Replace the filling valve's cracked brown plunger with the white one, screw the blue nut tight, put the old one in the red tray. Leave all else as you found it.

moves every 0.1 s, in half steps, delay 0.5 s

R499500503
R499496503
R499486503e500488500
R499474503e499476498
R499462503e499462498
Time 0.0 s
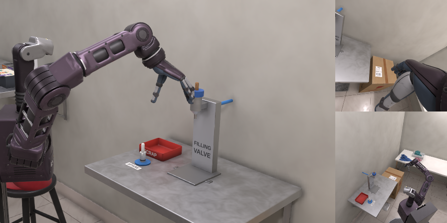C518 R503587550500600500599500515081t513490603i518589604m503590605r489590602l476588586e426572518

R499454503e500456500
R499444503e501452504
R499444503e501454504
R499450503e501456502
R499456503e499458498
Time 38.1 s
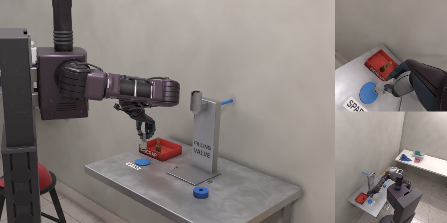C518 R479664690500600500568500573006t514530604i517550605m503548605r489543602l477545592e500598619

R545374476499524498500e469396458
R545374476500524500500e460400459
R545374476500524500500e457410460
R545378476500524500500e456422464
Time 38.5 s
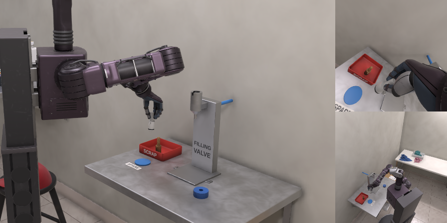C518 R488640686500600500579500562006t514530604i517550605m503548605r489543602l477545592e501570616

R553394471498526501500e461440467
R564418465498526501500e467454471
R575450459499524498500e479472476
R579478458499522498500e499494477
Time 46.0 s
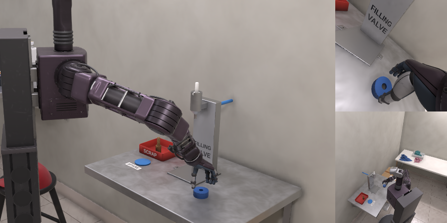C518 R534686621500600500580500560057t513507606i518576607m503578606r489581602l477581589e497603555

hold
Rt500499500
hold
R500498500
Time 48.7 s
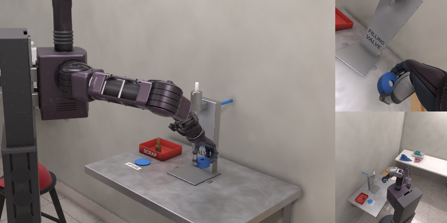C518 R534661624500600500574500568049t513508605i518570605m503570605r490565602l477566592e498587552

R495372523501486502500t502528493i500484498m501489498
R496372525501486502500t500523495i500487498m501491498e487448511
R495380529500486500500t500517498i500490499m501493499r500498500e489450518
R495390540500484500500t499513498i499493499m501494499
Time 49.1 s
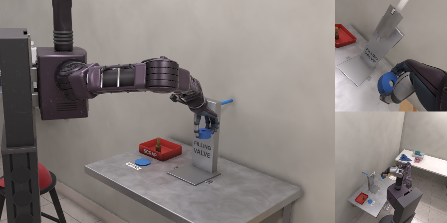C518 R533635628500600500566500575047t513510605i518570605m503570605r489565602l477566592e496571551

R490418558500484500500t499510499i499494499m500495499r500499500
R490446575500484500500t499508500i499496500m500496500
R489474586500486500500t499510499i499495500m500495499
R488494589500486500500t500516498i500492500m501494499e521488573
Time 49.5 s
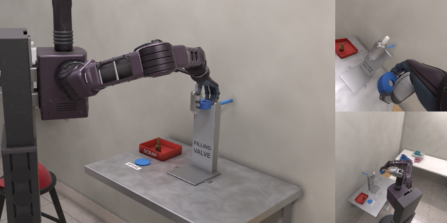C518 R533609632500600500558500581047t513510604i518570605m503570605r489564602l477565592e492560552

R490502582500488500500t501524496i500488499m501492499r501497499
R491502571500490500500t501529494i500485498m501491498
R491502554500492500500t501527494i499486498
R493502536502494499500t501525495i499487498
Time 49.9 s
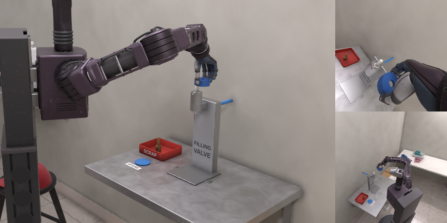C518 R531594645500600500548500588049t513508605i518570605m503570606r489564602l477565592e494553561

R496500518t501523496i499488499r500498500
Rt501520497i499490499m500492499
Rt500517498i499491499m500494499r500499500
Rt500514498i499493499m500495499
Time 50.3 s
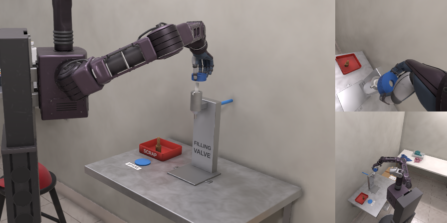C518 R530594661500600499541501591048t513509604i518569605m504570605r490564602l477565592e497551575

Rt500513499
Ri499493500
Rt500517498i499491500m500493499
R496498501t501521497i499489499m500492499r500498500
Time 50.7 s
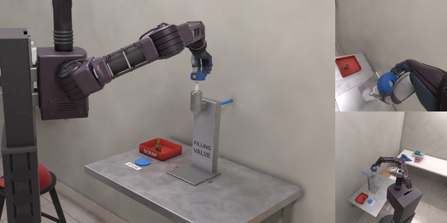C518 R529594664500600500539500592048t513509604i518569605m504570605r489564602l477565592e498552579

Rt501524496i500487499
Rt501525496m501491499r500497499
Rt501524496m501492499
Rt501522496i499488498
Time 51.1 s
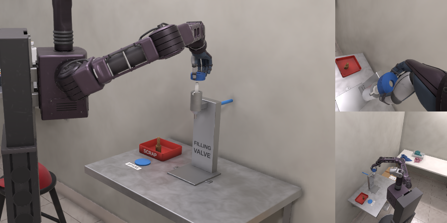C518 R529594664500600500539500592049t513509605i518570605m503570605r489564602l477565592e498552579

R496500501
R494508502t500520497i499490499r501499500
R492522503t500519497m500493499
R492534503
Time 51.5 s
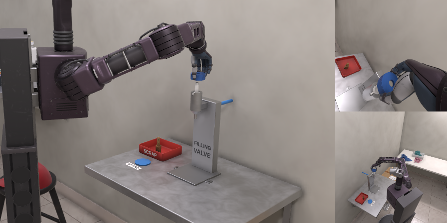C518 R529594664500600500539500592048t513509605i518569606m503570605r489564602l477565592e498552579

R496540501t500518497i499490499
R499542503e505510502
R497540503
R497534503t500519497
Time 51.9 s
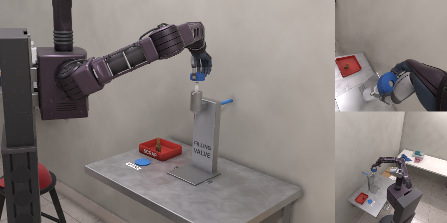C518 R529595664500600500539500592048t513509605i518569605m504570606r489564602l477565592e498552579

R496528501
R498520501500508500500
R498510501500524500500
R496504501498546501500
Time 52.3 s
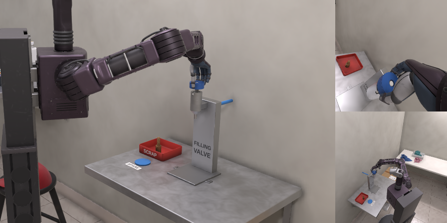C518 R529604664500600500539500592048t513509604i518569605m503570606r490564602l477565592e500554579

R497504503498568501500
R499504503498586501500
R499504503498598501500e468444572
R499502503498602501500e475462581
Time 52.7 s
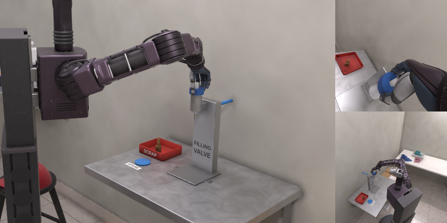C518 R529609664500600501543499590048t513509604i518569605m503570605r490564602l477565592e500556579

R499502503497604499500e491492577
R500502500499604498500t502519498i499489499m501492499
R500500500500604500500e479496592
R498496501498606501500t502520497e464490603
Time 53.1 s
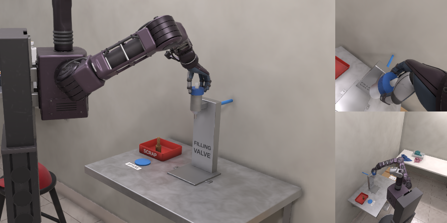C518 R529609664500600500581500559048t512509604i518569605m503570605r490565602l477565592e496546585

R497496499498606501500e453494609
R498494501497580499500e455498590
R496492501499542498500
hold
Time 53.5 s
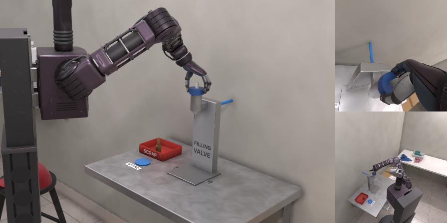C518 R529609664500600501600500492048t513509604i518569605m503570605r490565602l477565592e493542601

hold
hold
R497498499t500510499i500495499m500496499r500499500
R501500496t499500500i500499500m500499500r501500500
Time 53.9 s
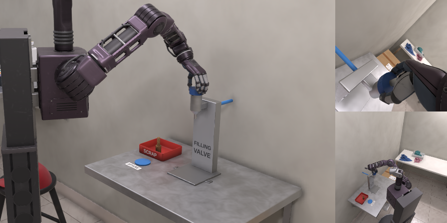C518 R530609664500600499575500434048t513510604i518570605m504571606r490565602l477565592e485541621

R511502496t500498500i500502500m500502500r500502500l500502500
R522502497t500497500i500505500m500505500r500505500l500505500
R534504495500496500500t500491500i500511500m500511500r500515500l500512499
R542504492500490500500t501494500i500508500m500508500r500513500l501512498e523520486
R546504486500486500500e528522478
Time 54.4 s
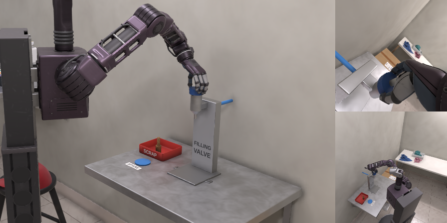C518 R530609664500600500574500433048t513509604i518570605m504571606r490565602l477565592e484541622

R543504479500486500500e528520471
R532504470500486500500t497507501l500502500e521506463
R519502462499484498500t493509501
R498502458497482499500t491509502l499501500
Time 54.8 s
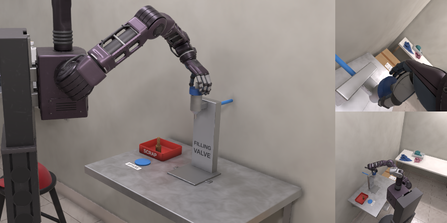C518 R533609664500600500575500434064t512499604i518575605m504576606r490571602l476571592e485543622

R482502460498482501500t488508502
R466502469498482501500t483503501
R457502485498482501500t482494500
R453504510498480501500t481489498
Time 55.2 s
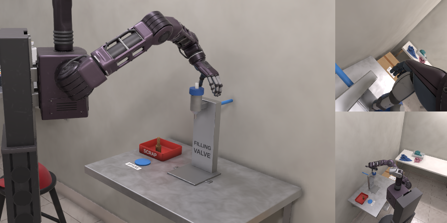C518 R542609661499600501580501440075t522492603i518579605m504580606r490579602l477579590e490547617

R459504529500482500500t488486497
R470504542500482500500t495486497
R481502544500484500500t501488498e501510516
R499500545500484500500t505492499
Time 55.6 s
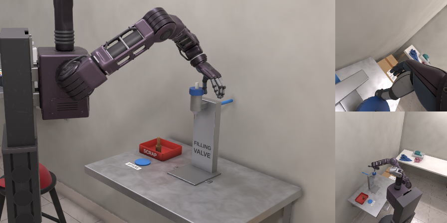C518 R542609654500600500586500448056t521511606i518579605m504580606r490580602l476580590e491542608

R513502544500484500500t509496500
R527500535500486500500t512500502
R538500525500486500500t514504503
R547500507499486498500t512508503
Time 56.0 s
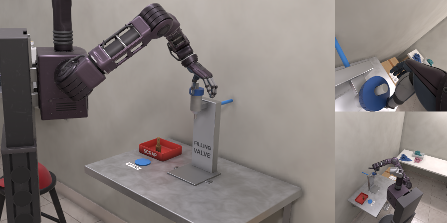C518 R534610657500600500591500459065t499502603i518579605m504580606r490580602l476580590e489540607

R545504489500484500500t506511502
R533504474500484500500t500511501
R517504464500484500500t496509501
R499502460499484498500t492506501e515502446
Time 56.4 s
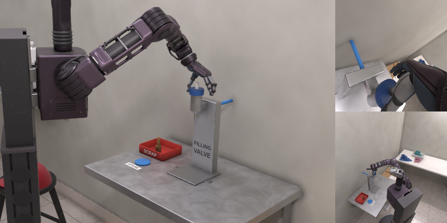C518 R535610665499600500595500470078t504489601i518579605m504580606r490580602l476580590e491544611

R484502459499484498500t489501501
R468504469500482500500t486494501
R454506484500482500500t484486500
R447506506497482499500t483481498
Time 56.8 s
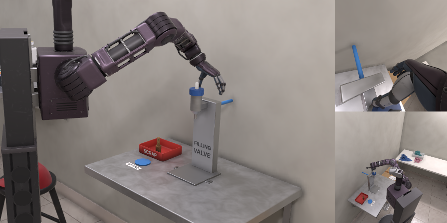C518 R543610666499600500598501479070t525497603i518579605m504580606r490580602l476580590e493547609

R450504526497482499500t491478497
R464502542499482498500t498482497
R480502547500484500500t505488499e506512517
R495502546500486500500t509494500e515526518
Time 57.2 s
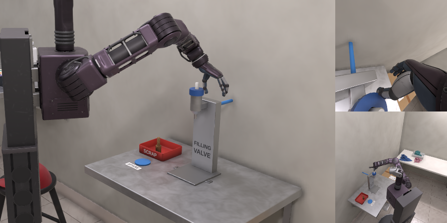C518 R544609658500600500599500488051t521516605i518579605m504580606r490580602l476580590e495546599

R510500541500486500500t511499501
R524500534500486500500t511504502
R534502526500484500500t508508502
R539502510500484500500t503510502
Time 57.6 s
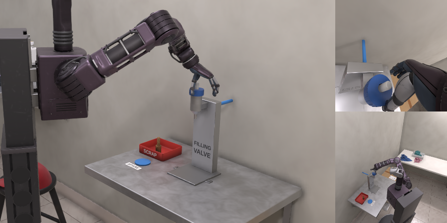C518 R535610661500600500600500501071t500496602i518579605m504580606r490580602l476580590e494544598

R540502493500484500500t498511502
R531502474500486500500t494510501
R521502463499486498500t490507501
R502502457499484498500t486503501
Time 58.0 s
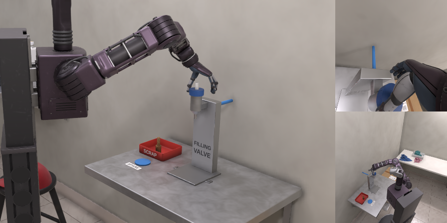C518 R536610669500600500599500511080t513487602i518579605m504580606r490580602l476580590e496548602

R484504455500482500500t484496500
R466506463500482500500t483489499
R453506480500482500500t486481498
R448502503501482497500t495480498
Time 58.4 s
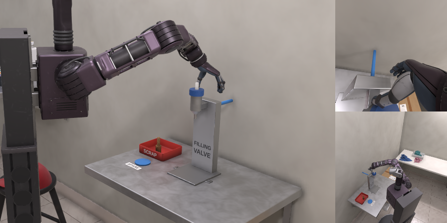C518 R543610671499600500598501521068t526500604i518579605m504580606r490580602l476580590e498552601

R452502521499484498500t500483498
R463502534500484500500t506489499
R474500543500484500500t509495501
R490500546500484500500t511501502
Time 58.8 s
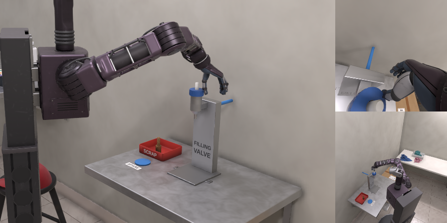C518 R543610662499600500595501531052t510515604i518579605m504580606r490580602l476580590e499551592

R506500547500486500500t511506502
R522502539500486500500t509510502
R533502527500486500500t503510502
R539502508500484500500t498508501
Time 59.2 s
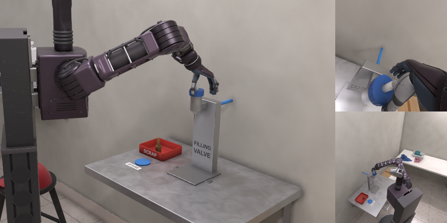C518 R534611665500600500591500542074t501493601i518579605m504580606r490580602l476580590e498550590

R538502493500484500500t494506501
R530502477500484500500t490505501
R521502463500484500500t487502500
R503504454500484500500t485497500
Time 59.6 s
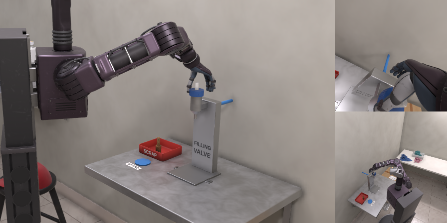C518 R534610673500600500586500551076t518492603i518579605m504580606r490580602l476580590e499552596

R486506454499482498500t483489499
R465506461501482497500t486482499e497494454
R452504478502484499500t495478498
R449500499500490500500t502482498
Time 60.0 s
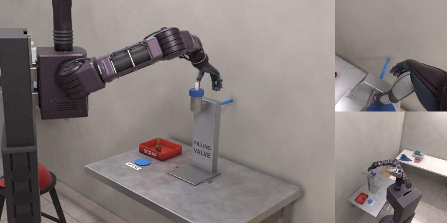C518 R541610675500600500580500560063t525504604i518579605m504580606r490580602l476580590e501556596

R455500516500494500500t506488499
R465502527t509494500
R471502533t511500501
R469500534t515504502
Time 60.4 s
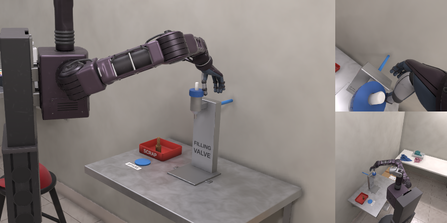C518 R541611666500600500573500568058t505509604i518579605m504580606r490580602l476580590e501557587

R469500526t513507502
R474500498t509508502
R485498469t501505501
R500494458t497504501
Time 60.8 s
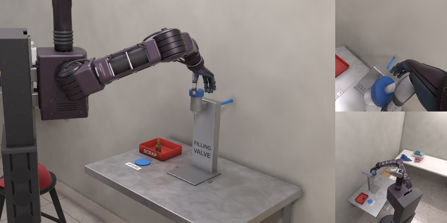C518 R533611667500600500570500572077t500491601i518579605m504580606r490580602l476580590e501555586

R511494464
R511496482t497501501
hold
R498500501t499500500
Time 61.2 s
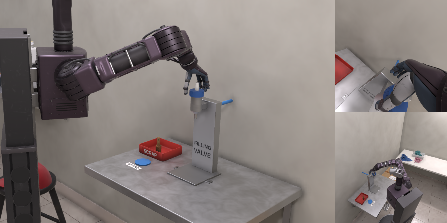C518 R527611671500600500570500572072t516495603i518579605m504580606r490580602l476580590e500554588

hold
hold
hold
R497498503t500506500i500494500m500495499r500494500l501495502
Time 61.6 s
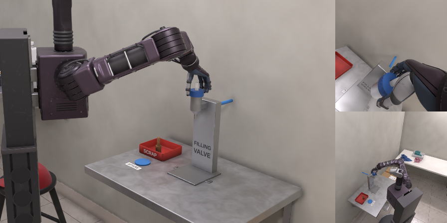C518 R529610664500600500570500572068t513499604i518579605m504580606r490580602l476580590e500554582

R498498505t500512500i500488500m500489499r500488500l501489502
Rt500512500i500488500m500488500r500488500l500489502
Rt500504500i500499500m500499500r500495500l500496500
R496498501500502500500t501516499i500493500m500498500r500498500l500499500
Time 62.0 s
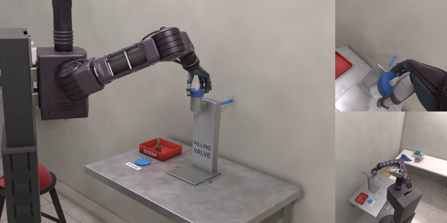C518 R529610664500600500570500572068t513499604i518579605m504580606r490580602l476580590e500554582

Rt502532493i499485498m500494498
R499500503499502498500t503541488i499478496m500489498
R499500503499506498500t503538488i499478496m500489498
R501498504500526500500t503540486i499474495m500485498r500496500l500496500e491480518
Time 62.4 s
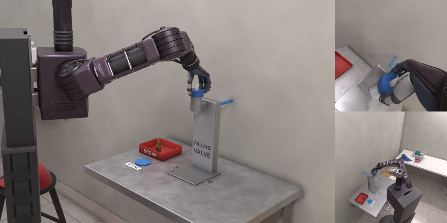C518 R529610664500600500570500572051t513507604i518570605m504571605r490568602l477569592e500554582

R501500504500546500500
R503500503498558501500t505537488i499476496m500486498r500495499
R503500501498562501500t506532491i499481497m500489498
R502500499500558500500t508526495i499486498m500491499r500497499
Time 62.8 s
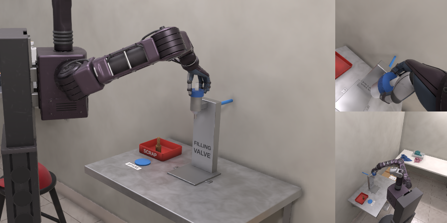C518 R528610664500600500571500570047t513511605i518570605m503571605r490568602l477569592e500554582

R502500499499552498500t509519497i498490499m500493499r500498500
R501498497499544498500t510514498i498493499m499495499r500499500
R499498498500538500500t511511499i497495499m499496499r500499500
R500500500500532500500t512513499i497494499m499494499
